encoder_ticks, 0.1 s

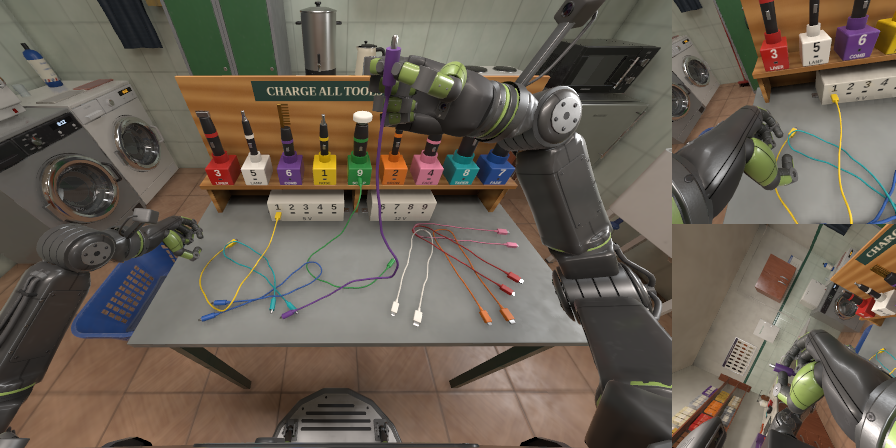R joints 59 38 -26 115 132 -47 67, 344 -41 505, -65 72 25, 74 67 0, 1, tips 18 35 106, 19 56 107, 7 45 63, -10 44 55, -22 42 50. L joints 1 52 12 120 56 -72 44, 455 336 114, 16 -43 -89, -96 -29 -3, 17, tips 18 -25 106, 17 -69 108, 6 -44 74, -10 -40 66, -21 -39 60. Torso joints 385. Base. Head 0 46. Camera 103 1 555, 69 0 -72, 0 -100 0
2722,2483,1749,3353,3554,1516,2807,1,18,35,106,19,56,107,7,45,63,-10,44,55,-22,42,50,2060,2635,2184,3415,2684,1233,2549,17,18,-25,106,17,-69,108,6,-44,74,-10,-40,66,-21,-39,60,385,0,0,2048,2048,2570

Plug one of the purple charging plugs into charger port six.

2590,2465,1796,3337,3593,1494,2722,0,22,64,85,26,30,83,7,45,63,-10,44,55,-21,42,50,2061,2635,2184,3415,2684,1233,2549,17,17,-24,106,17,-69,108,6,-44,74,-10,-40,66,-22,-40,59,385,0,0,2048,2047,2569
